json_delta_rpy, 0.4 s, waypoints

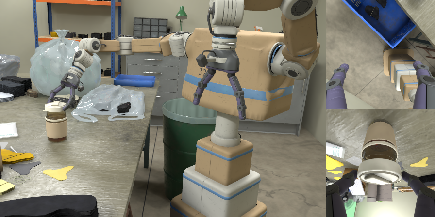R 534 -488 157, 62 16 -77, -25 97 0, 83, tips 0 -52 146, 0 48 147. L 455 280 331, 0 0 -100, 0 -100 0, 126, tips 0 75 146, 0 -74 147. Camera 1111 772 566, -66 -70 -29, -74 67 5

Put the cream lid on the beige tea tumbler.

{"right": {"position": {"x": -0.2, "y": -1.1, "z": -5.3}, "grip": 0.54, "thumb": {"thumb_x": 0.0, "thumb_y": 10.4, "thumb_z": 0.1}, "index": {"index_x": 0.0, "index_y": -14.9, "index_z": -1.0}}, "left": {"rotation": {"roll": -0.1, "pitch": -0.1, "yaw": 0.0}}}
